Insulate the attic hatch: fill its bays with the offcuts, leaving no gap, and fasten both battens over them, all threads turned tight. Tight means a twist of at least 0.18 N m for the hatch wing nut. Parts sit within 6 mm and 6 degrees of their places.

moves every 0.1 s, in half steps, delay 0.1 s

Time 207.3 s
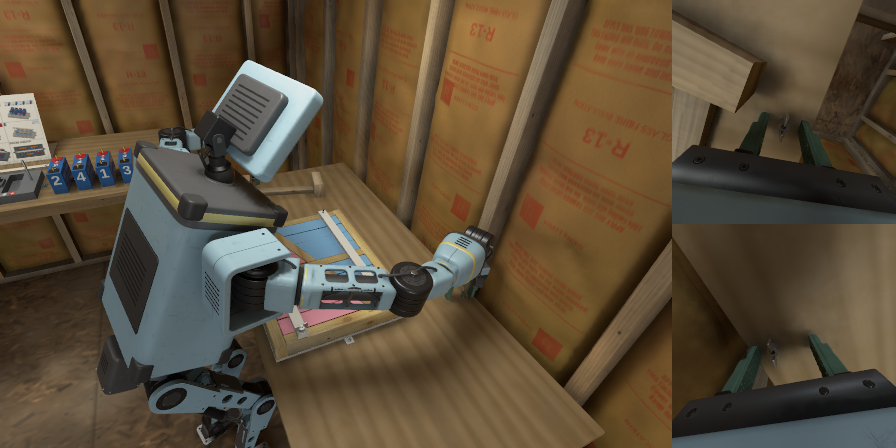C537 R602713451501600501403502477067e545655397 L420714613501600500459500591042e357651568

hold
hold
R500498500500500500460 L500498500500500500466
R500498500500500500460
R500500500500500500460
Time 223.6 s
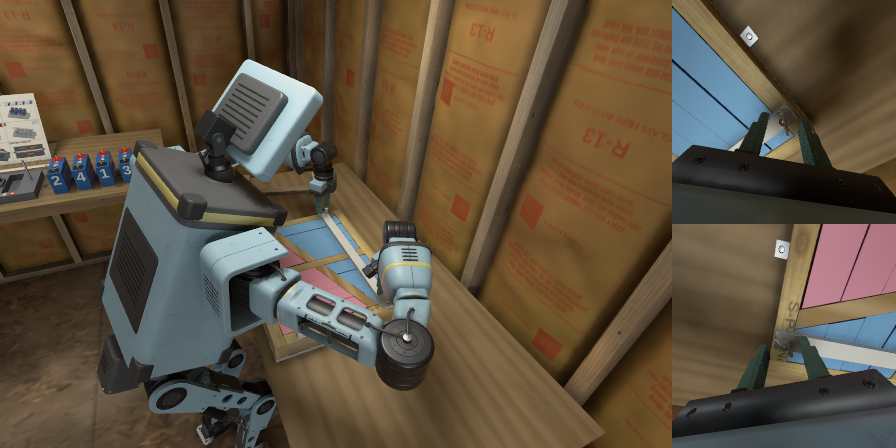C537 R541691426501600501424500565042e535646348 L495691530500600500548500587042e425649562

R503420487 L468424515e472438513
R506422477 L449434526e450444522
R509428469 L433448534e431456527
R509442469 L426458536e427464524
R507462475 L426462536e424474522
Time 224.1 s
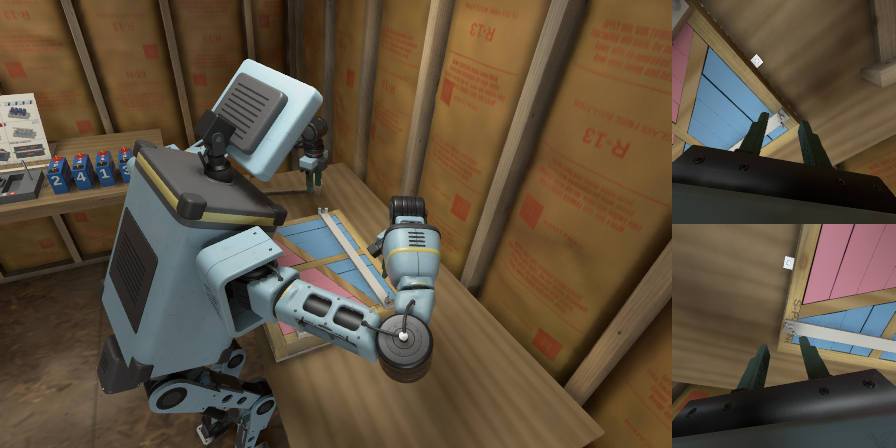C537 R542671421502600501424501565042e534641347 L485673535501600500548500587042e415635566

R504480485 L438470530
R502492494 L458480521
L479490511
hold
hold
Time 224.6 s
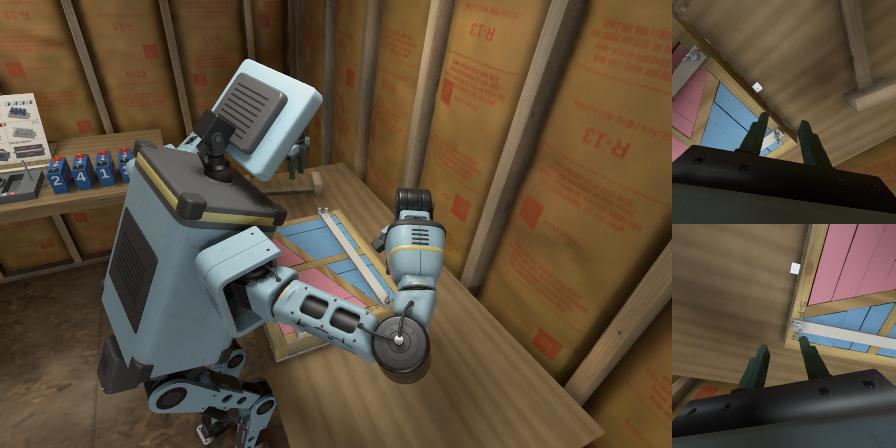C537 R543665417502600500424501565042e533639345 L470666542501600500549500587042e401632570

hold
L500500500
hold
hold
hold
